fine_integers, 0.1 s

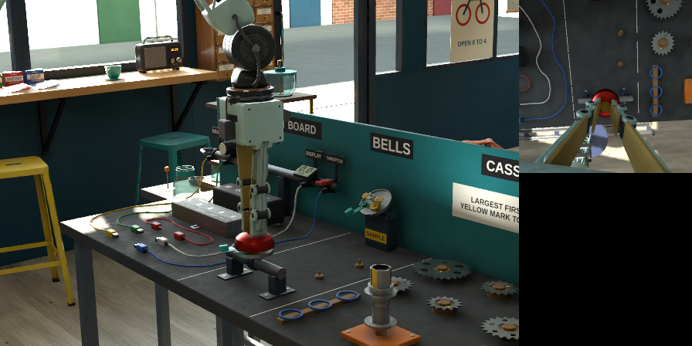R 621 -249 130, 0 0 -100, -19 -98 0, 25. Camera -331 -1554 616, 58 78 -23, 80 -60 -3
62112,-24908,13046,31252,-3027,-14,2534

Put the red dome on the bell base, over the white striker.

62042,-24914,12946,31320,-2207,-10,3563
